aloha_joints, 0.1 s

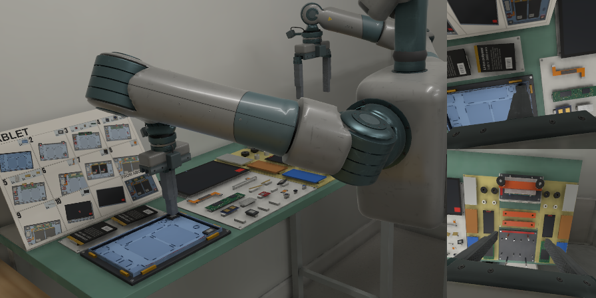R joints 120 72 -98 100 -77 108 44, 512 -511 201, 0 0 -100, -25 -97 0, 128. L joints 114 31 -122 104 -73 66 53, 595 164 26, -1 -2 -100, -17 -98 2, 0. Torso joints 605. Base. Camera -238 1055 548, 57 -77 -29, -82 -57 -8
[1.982, 0.549, -2.132, 1.818, -1.279, 1.156, 0.934, 0.00, 2.090, 1.253, -1.712, 1.738, -1.350, 1.887, 0.764, 1.00, 0.605, 0.000, 0.000, 0.000]

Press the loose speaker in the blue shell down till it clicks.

[1.986, 0.540, -2.136, 1.819, -1.285, 1.165, 0.945, 0.00, 2.091, 1.252, -1.712, 1.738, -1.349, 1.887, 0.766, 1.00, 0.605, 0.000, 0.000, 0.000]
